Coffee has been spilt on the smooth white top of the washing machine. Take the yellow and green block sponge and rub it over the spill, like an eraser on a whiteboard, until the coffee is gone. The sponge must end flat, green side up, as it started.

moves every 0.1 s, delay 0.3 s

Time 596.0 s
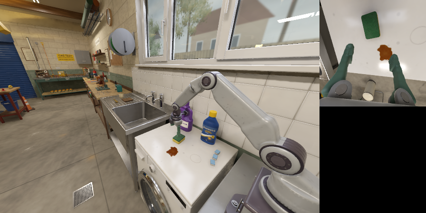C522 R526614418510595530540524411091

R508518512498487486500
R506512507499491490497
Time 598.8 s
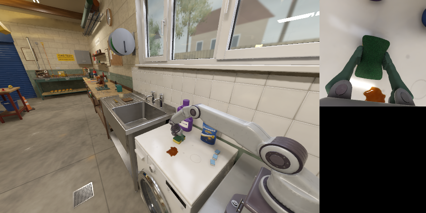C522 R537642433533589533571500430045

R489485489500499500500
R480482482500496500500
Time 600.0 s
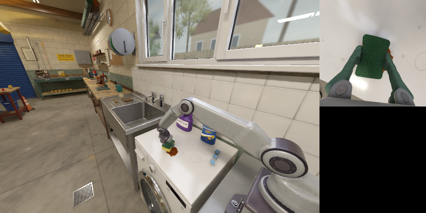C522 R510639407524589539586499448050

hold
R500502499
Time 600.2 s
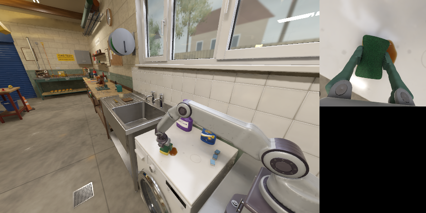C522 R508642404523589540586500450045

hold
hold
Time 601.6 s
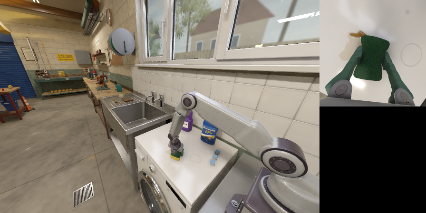C522 R529643396523589540587500450045

R470501525
R465501524
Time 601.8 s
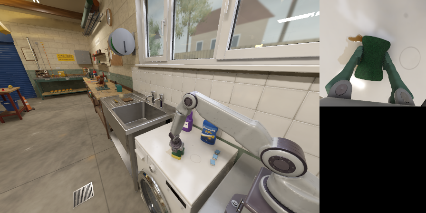C522 R528643399523589540586500450045

R465501522
R468501519
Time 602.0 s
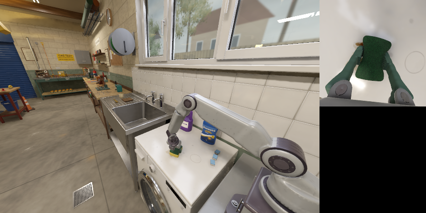C522 R522643405523589539586500449045

R476501514
R485501509
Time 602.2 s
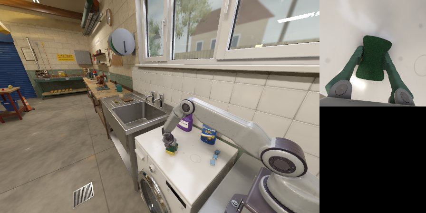C522 R515643410524589539586500449045

R492501505
hold
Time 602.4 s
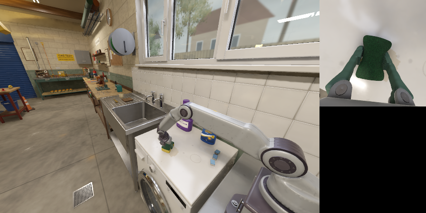C522 R508643413524589539586500449045

hold
hold
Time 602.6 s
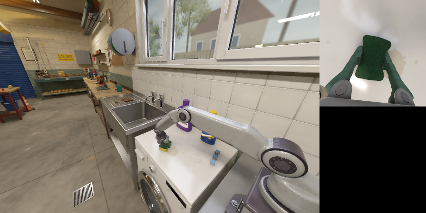C522 R506643415523589539586500450045

R506492504
R513483508
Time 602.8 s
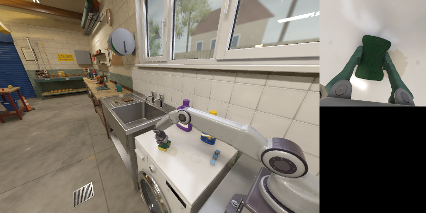C522 R506643415523589540586500450045

R524479514500501500500
R535482518500502500500
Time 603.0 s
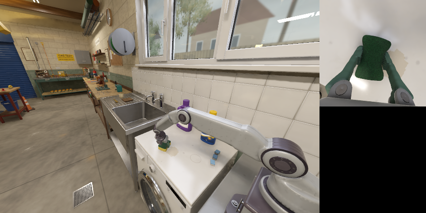C522 R506642415523589540586500450045

R543490522500503500500
R545499524500503500500
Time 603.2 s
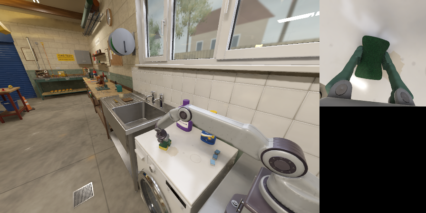C522 R509638417523589540586500450045

R540507521500503500500
R532513516
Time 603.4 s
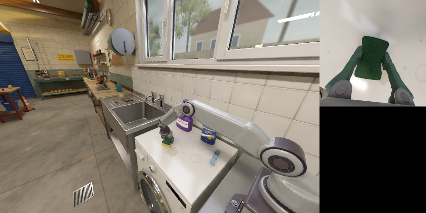C522 R518635421524589539586500448045

R521516511500501499500
R512515506
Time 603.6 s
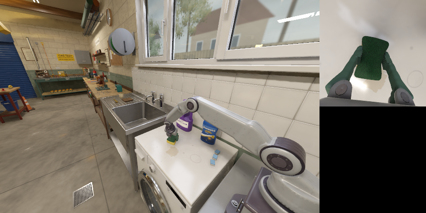C522 R527635427524589539584500446045

R505510502
R501505501500500500540
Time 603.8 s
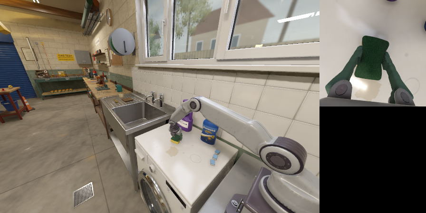C522 R534638430525589538584500445045

R500502500500500500540
R500501500500500500538
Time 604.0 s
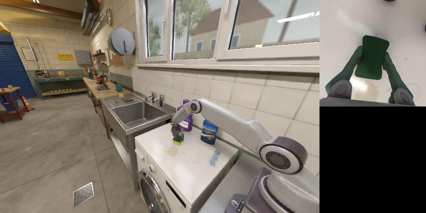C522 R536641431525589538584500445045

hold
R500500500
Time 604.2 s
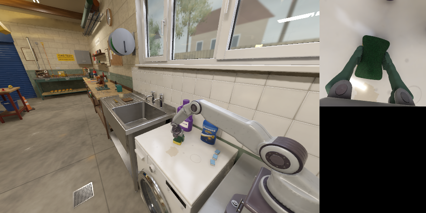C522 R535642431525589538584500445057

hold
hold
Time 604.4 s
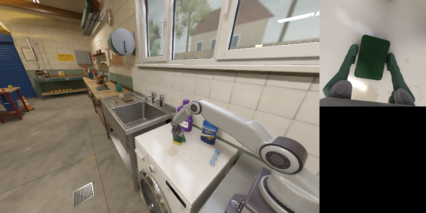C522 R536642431525589538584500445088

hold
R498491498
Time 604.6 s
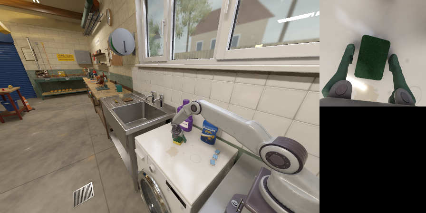C522 R536642431525589538584500445088

R497480496
R495469493
